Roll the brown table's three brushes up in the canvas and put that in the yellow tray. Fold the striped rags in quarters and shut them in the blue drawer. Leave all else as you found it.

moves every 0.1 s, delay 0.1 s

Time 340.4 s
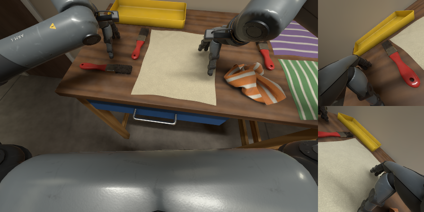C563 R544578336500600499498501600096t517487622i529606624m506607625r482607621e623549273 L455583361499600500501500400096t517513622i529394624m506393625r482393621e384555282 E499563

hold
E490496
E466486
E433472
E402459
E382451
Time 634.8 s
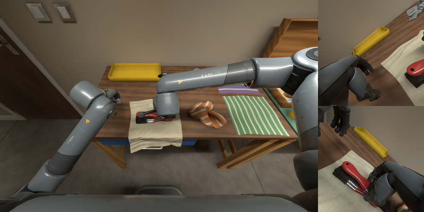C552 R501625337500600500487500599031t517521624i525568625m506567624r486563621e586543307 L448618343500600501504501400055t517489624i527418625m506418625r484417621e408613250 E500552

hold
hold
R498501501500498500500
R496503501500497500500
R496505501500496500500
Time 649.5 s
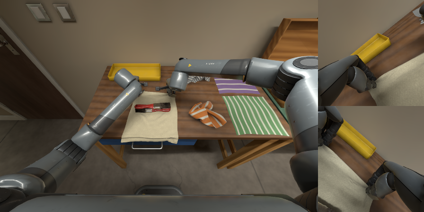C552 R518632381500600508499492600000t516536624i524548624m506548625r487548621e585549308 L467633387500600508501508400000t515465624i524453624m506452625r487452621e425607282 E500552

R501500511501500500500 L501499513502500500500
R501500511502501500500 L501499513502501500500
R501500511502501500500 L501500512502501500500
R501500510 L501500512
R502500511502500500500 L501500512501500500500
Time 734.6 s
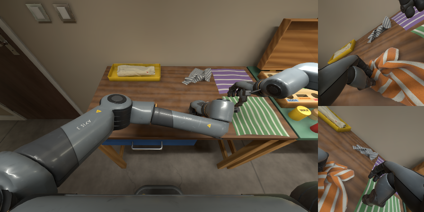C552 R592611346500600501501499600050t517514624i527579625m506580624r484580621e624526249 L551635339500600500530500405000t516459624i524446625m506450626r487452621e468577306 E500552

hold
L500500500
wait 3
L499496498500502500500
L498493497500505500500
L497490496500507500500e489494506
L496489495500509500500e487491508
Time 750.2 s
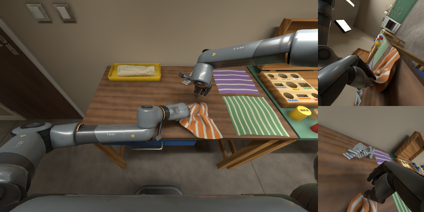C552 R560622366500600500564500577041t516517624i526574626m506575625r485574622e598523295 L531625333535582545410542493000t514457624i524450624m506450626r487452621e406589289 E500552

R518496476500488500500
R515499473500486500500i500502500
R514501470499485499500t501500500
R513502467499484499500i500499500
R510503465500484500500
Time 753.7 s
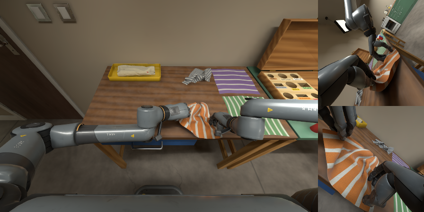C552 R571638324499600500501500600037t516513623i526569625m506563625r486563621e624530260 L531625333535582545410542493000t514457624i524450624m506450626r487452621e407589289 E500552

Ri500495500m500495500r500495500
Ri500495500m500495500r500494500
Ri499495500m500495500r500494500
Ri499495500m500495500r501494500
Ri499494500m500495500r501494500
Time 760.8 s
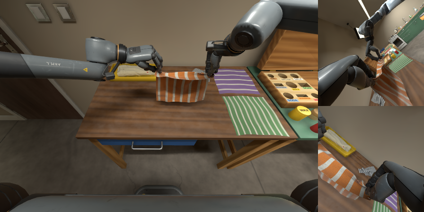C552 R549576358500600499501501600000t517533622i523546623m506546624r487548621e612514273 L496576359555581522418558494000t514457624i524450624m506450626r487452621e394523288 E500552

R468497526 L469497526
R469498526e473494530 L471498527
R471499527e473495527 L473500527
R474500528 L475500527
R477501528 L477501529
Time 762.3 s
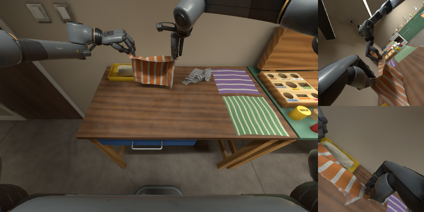C552 R521578392500600500501500600000t517533622i523546623m506546624r487548621e581518304 L468577392555581522418557494000t514457624i524450624m506450626r487452621e406529301 E500552

hold
hold
hold
hold
hold
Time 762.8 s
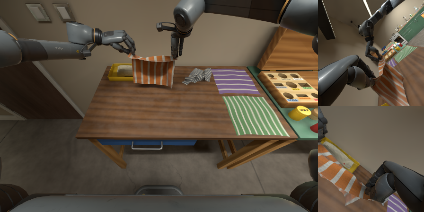C552 R521578392500600500501500600000t517533622i523546623m506546624r487548621e581517303 L468577392555581522418557494000t514457624i524450624m506450626r487452621e406529301 E500552

hold
hold
hold
hold
hold
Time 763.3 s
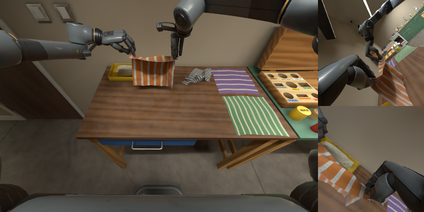C552 R521578392500600500501500600000t517533622i523546623m506546624r487548621e581517303 L468577392555581522418557494000t514457624i524450624m506450626r487452621e406529301 E500552

hold
hold
hold
hold
hold
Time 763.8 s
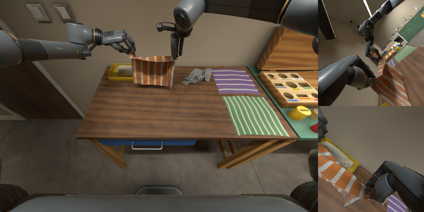C552 R521578392500600500501500600000t517533622i523546623m506546624r487548621e581517303 L468577392555581522418557494000t514457624i524450624m506450626r487452621e406529301 E500552

hold
hold
hold
hold
hold
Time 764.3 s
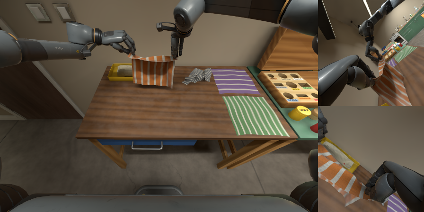C552 R521578392500600500501500600000t517533622i523546623m506546624r487548621e581517303 L468577392555581522418557494000t514457624i524450624m506450626r487452621e406529301 E500552

hold
hold
hold
hold
hold
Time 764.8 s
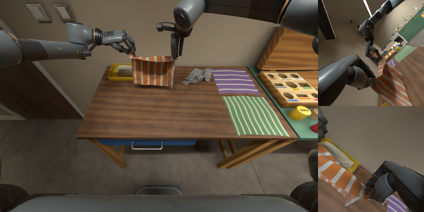C552 R521578392500600500501500600000t517533622i523546623m506546624r487548621e581517303 L468577392555581522418557494000t514457624i524450624m506450626r487452621e406529301 E500552

hold
R501506496 L499506496
R501514492 L499513492499501500500
R501519486 L499518486498502500500
R501520481 L499520481498502500500
R501519477 L498519477
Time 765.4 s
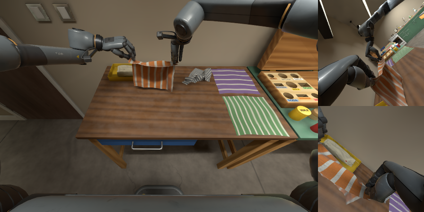C552 R521585386500600500501500600000t517533622i523546623m506546624r487548621e584518302 L468585386555581519418557494000t514457624i524450624m506450626r487453621e403531299 E500552

R501517474 L499518474499500501500
R500516473e509494492 L499517473
R500517473e507494493 L500517473500500501500
R500519474500499500500e507497495 L500518475500500502500
R500520476 L500519476
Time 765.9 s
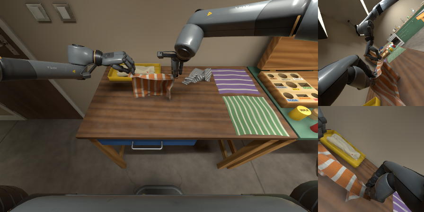C552 R521595372500600501501499600000t517533622i523546623m506546624r487548621e589516299 L467594372553582519417555493000t514457624i524450624m506450626r487453621e394531291 E500552

R501520476 L500521476500501502500
R501521476 L500521477499501502500
R500521477 L499521477499500502500e493500491
R500521477 L499522477500500502500
R500521477 L500521477500500502500
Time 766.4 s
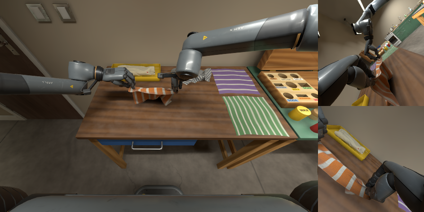C552 R521607359500600500501500600000t517533622i523546623m506546624r487548621e591517298 L467606359551584518415553493000t514457624i524450624m506450626r487452621e389532286 E500552

R500521477 L500521477499500502500
R500522477 L500521477500501502500
R500522477 L500521477500501503500
R500521477 L499521478499500503500
R500521477e497505504 L499521478499500502500
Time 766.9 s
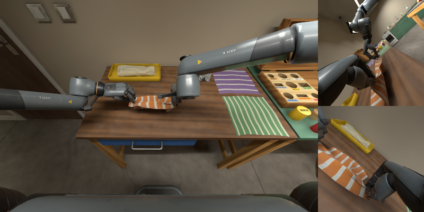C552 R521619346500600500501500600000t517533622i523546623m506546624r487548621e591520300 L467618346547587518413549493000t514457624i524450624m506450626r487452621e386535281 E500552

R500522477e496506505 L500522478500500502500
R500522477e496509506 L500522478500500503500
R500522478e497511507 L500522478500500503500
R500522479e495513508 L500522479499500503500
R500518483e497511506 L500518483499500503500
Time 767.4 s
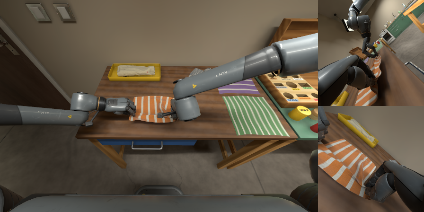C552 R521631334501600500501500600000t517533622i523546623m506546624r487548621e588526303 L467630335543589518411544493000t514457624i524450624m506450626r487452621e383540278 E500552

R500512489500500501500e498508503 L500512489
R500506495 L500505494500501501500
L500501498
R501500500 L500500500500500501500
hold
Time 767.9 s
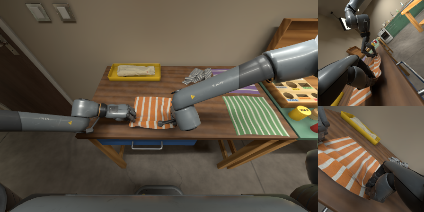C552 R521634331500600500501500600000t517533622i523546623m506546624r487548621e588528304 L467633331541590517410542493000t514457624i524450624m506450626r487452621e382540277 E500552

hold
hold
hold
hold
L499500500
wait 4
R501502499t502522492i499489495m500497497r500503501 L497501499499501500500t506475488i499513494m500509495r500498500
R501503499t501506498i501507501m500511501r499512502 L494502497497501500500t504491495i500501498m500499497r499492501
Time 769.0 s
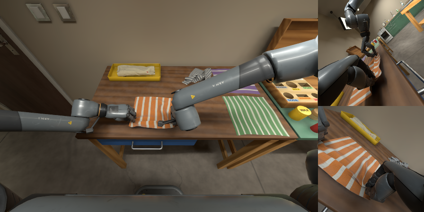C552 R521634331500600500501500600000t517533623i523546623m506546624r487548621e588528304 L466633331541590517410542493000t514457624i524450624m506450626r487452621e382540277 E500552

R501504498t500488501i503528503m500526501r497530502 L493501497497501500500t503510500i501488500m500489499r498481502
R501504498t500481501i503534502m500528501r497528500 L494501498498501501500t502518501m500484499r499485501
R501503497t499480502i502524500m500518500 L496501499498501502500t502519501i501484500m500485500r499492499
R501502498i501512498m500512500r499507498 L497501499498501503500t501511500i501491500m500492500r500495499
R501502498t500496500m500506500 L497501499499501503500t500503500m500498500
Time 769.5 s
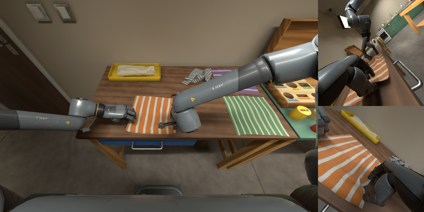C552 R521636330500600500501500600046t517514624i526578626m506576625r485579621e588529304 L463634330538592512408539493026t517475624i525433624m506432625r486435621e383538278 E500552

R501501497 L497500499499500503500e499499498
R501501496 L496500498499500503500e498500496
R500501496 L496500499499500503500e499499498
R500500496 L496500499498501503500e500499500
R500500496 L495500500498501503500e500499500
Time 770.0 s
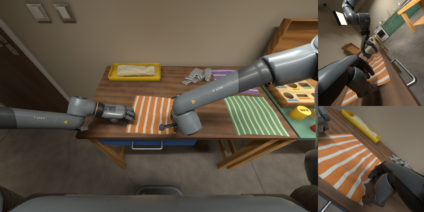C552 R522637328500600500501500600050t517514624i527580625m506580625r484580621e588530305 L461635329533594510406534493026t517474624i525432624m506432625r486432621e383538277 E500552

R501501496 L495500499499500503500e500498499
R501500496 L494499499499500503500e499498497
R500499496 L494498499498500503500e499499497
R500500496 L493498499498500503500
R500500496 L493499499499501502500
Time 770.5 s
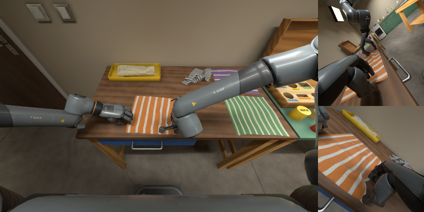C552 R522637326500600500501500600050t517514624i527580625m506580625r484580621e588530304 L458634329528596507404528492026t517474624i525432624m506432625r486432621e382537275 E500552

R501500496 L493499499499501502500
L496500499499500502500
hold
hold
hold
hold
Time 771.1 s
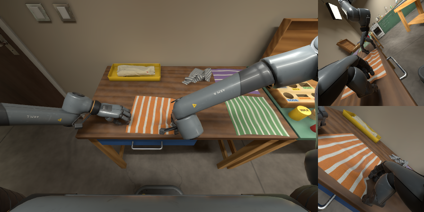C552 R522637325500600500501500600050t517514624i527580625m506580625r484580621e588530304 L456634329526597506404526492026t517474624i525432624m506432625r486432621e382535275 E500552

hold
R500496500 L498492500499496501500t500502500i500498501m500498500r500498500e500491496
R500491500 L497485501498492503500t500507500i501493501m500492500r499492500e498487490
R500487501 L496479502497488505500t500512500i501489500m500488500r499490500
R500486502 L496478503497485505500r499490500
R501486502 L499482504497483504500
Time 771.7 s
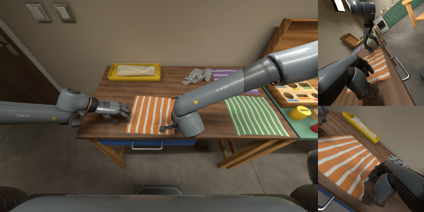C552 R522632326500600500501500600050t517514624i527580625m506580625r484580621e589527303 L454626330519598506405519475046t517484624i526422625m506421625r485422621e381529269 E500552

R501487503 L501489506497483503500i500498500
R501488505 L502492508498483503500
R501489507 L504493509498482503500
R501489509 L506494510498482502500
R501490510 L507495512499483502500
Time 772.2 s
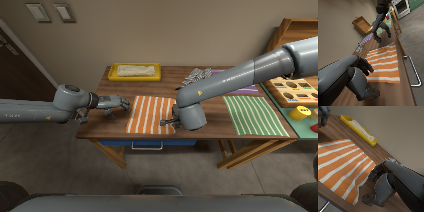C552 R522625329500600500501500600050t517514624i527580625m506580625r484580621e592522300 L455621334511599506418512444050t517487624i527420625m506420625r484420621e382525268 E500552

R501490512 L508495513499483502500
R500491514 L508495513499482502500
R500493515 L508497512498482503500e507496512
R501494515 L508499511498483503500e505501512
R501495514 L508500510498483502500e505504513
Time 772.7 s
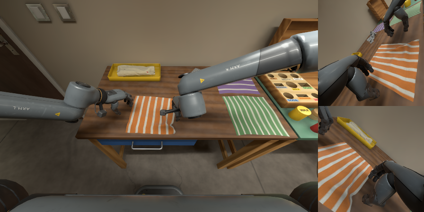C552 R523621336500600500501500600050t517514624i527580625m506580625r484580621e593520298 L459620341504600505441506420050t517487624i527420625m506420625r484420621e386522274 E500552

R500497514500500499500 L508499511499482501500e505506514
R499499514 L509499510499482501500e505508515
R498500514 L510500510499483500500e506509516
R498501513 L510501510499483500500e508509517
R498501513 L510501510499482501500e510509519
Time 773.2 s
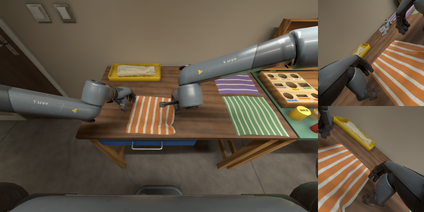C552 R522620344501600500501500600050t517514624i527580625m506580625r484580621e591520299 L464620347502600503470503405050t517487624i527420625m506420625r484420621e389526283 E500552

R497501514 L511501509499482501500
R496502514 L512501509499483500500
R496503511 L510501507499487500500
R497502507 L506502504499491500500
R499501503 L503501502
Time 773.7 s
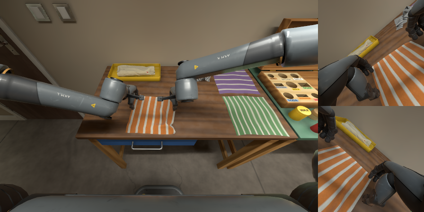C552 R521622350500600500501500600050t517514624i527580625m506580625r484580621e588522301 L469621351500600500498500400050t517487624i527420625m506420625r484420621e396528292 E500552

L501500500500499500500
R500499500
hold
R500500500 L500500500
R497504497500501500500 L499505499500501500500
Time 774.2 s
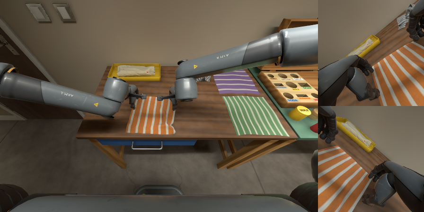C552 R521621351500600500501500600050t517514624i527580625m506580625r484580621e588522302 L469621351500600500499500400050t517487624i527420625m506420625r484420621e397528293 E500552

R494509492500502500500 L497510498500502500500
R492513489500503500500 L496515497500503500500
R491515488500504500500 L496518497500505500500
R491516489500505500500 L497519497500505500500e498508501
R493515491500504500500 L497517498500504500500e500507502
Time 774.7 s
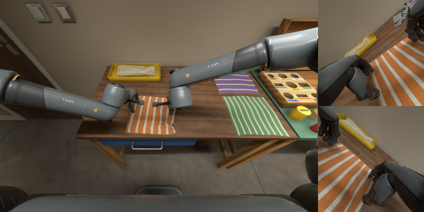C552 R516629345500600500508500600050t517514624i527580625m506580625r484580621e583526306 L467630349500600500491500400050t517487624i527420625m506420625r484420621e396532293 E500552

R496513494500503500500 L499514498500503500500
R498512497500503500500 L500513499500502500500
R499512499 L500511500
R500511499 L500510500500501500500
R501510500 L500509500
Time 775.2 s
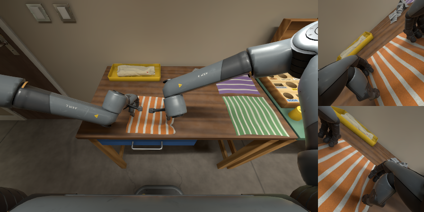C552 R515635344500600500512500599050t517514624i527580625m506580625r484580621e580531308 L467636349500600500489500401050t517487624i527420625m506420625r484420621e396536294 E500552

R500509500 L500508500
R500507500 L500506499
R500504500 L500503500
hold
Rm500501500
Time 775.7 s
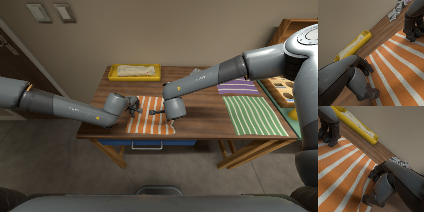C552 R515638344500600500512500599050t517513624i527580625m506580625r484580621e579533309 L467639349500600500488500401050t516486624i527420625m506420625r484420621e396538296 E500552

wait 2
Rt500503500i500497500m500497500r500497500 L500502500t501497500i500503500m500503500r500503500
R500502500t500505500i500495500m500495500r500495500 Lt501494500i500505500m500505500r500505500
Rm500495500 Lm500505500r500505500
Rt500505500i500495500m500495500r500495500 Li500505500m500505500r500505500
Rt501504500i499495500m500495500r500495500 Lt500495500i500505500m500505500r500506500
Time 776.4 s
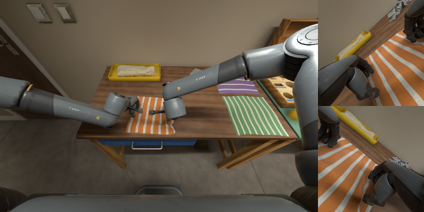C552 R515638344500600500512500599042t516516624i526576625m506575625r485575621e579533309 L467638349500600500488500401042t517484624i526425625m506426624r485425621e397538296 E500552

Rt501504500i499495500m500495500r500495500 Li500505500m500505500r501506500
Rt501505500i499494500m500495500r500495500 Lt500495500i500505500m500505500r501506500
Ri499494500m500495500r500495500 Lt500495500i500505500m500505500r501506500
Rt500505500i499494500m500495500r500495500 Lt501494500i500505500m500505500r501506500
R501503500500500500500t500505500i499494500m500495500r500495500 Lt501493500i500505500m500505500r501506500
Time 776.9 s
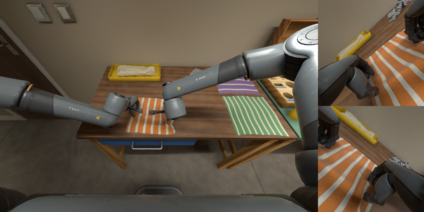C552 R515638344500600500512500599030t517521624i525568625m506567625r486567621e579533310 L467638349500600500488500401031t516480624i525433625m506434625r486435621e397538296 E500552

Rt500505500i499494500m500495500r500495500 Lt501493500i500505500m500505500r501506500
Rt500506500i499493500m500495500r500495500 Lt500492499i499505500m500505500r501506499
R501503501t500506500i499493500m500495500r500495500 Lt500492499i499505500m500505500r501506499
Rt500506500i499493500m500495500r500495500 Lt500493500i499506500m500505500r501506500
Rt500506500i499493499m500495500r500495500 Lt500495500i499506500m500505500
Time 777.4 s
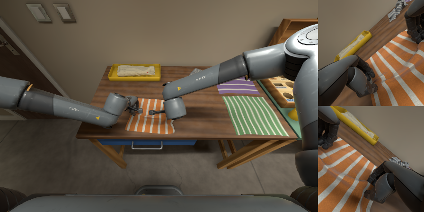C552 R515638344500600500512500599015t516528624i525559626m506559625r486559621e579533309 L467638349500600500488500401014t516471624i525440625m506441625r487444621e396538295 E500552

Rt500507500i499492499m500495500r500495500 Lt500495500i499506500m500505500r500505500
Rt500507500i499493500m500494500r500495500 Lt500493500i499506500m500505500r501506500
Rt500507500i499493499m500494500r500495500 Li499507500m500505500r500506500
Rt501508499m500494499r500495500 Lt500493500i499507499m500506500
Rt501505499i500497499m500499499r500495500 Lt501492499m500506499
